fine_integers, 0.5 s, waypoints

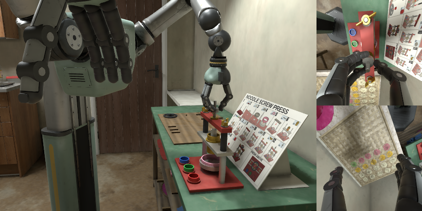R 376 -547 440, 0 0 -100, 0 100 0, 126, tips 0 -75 145, 23 74 147, 0 74 147, -23 74 147. L 477 87 270, -1 1 -100, 94 33 -1, 24, tips 0 19 145, 23 -9 144, 0 -23 147, -23 -10 144. Base. Camera 556 -786 469, -32 92 -22, 94 33 -1
37566,-54651,43967,1,-31390,-20,12610,0,-7531,14509,2303,7365,14673,0,7365,14673,-2303,7365,14673,47687,8658,26969,-18121,-25518,-24,2442,0,1884,14499,2303,-904,14410,0,-2328,14731,-2303,-1009,14407,0,0,0

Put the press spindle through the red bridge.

37585,-54665,43935,-3,-31401,-7,12610,0,-7528,14510,2303,7360,14675,0,7360,14675,-2303,7360,14675,47622,8207,26869,-28801,-12450,99,974,0,957,14237,2303,-914,14406,0,-708,14250,-2303,-951,14408,5,-12,-6
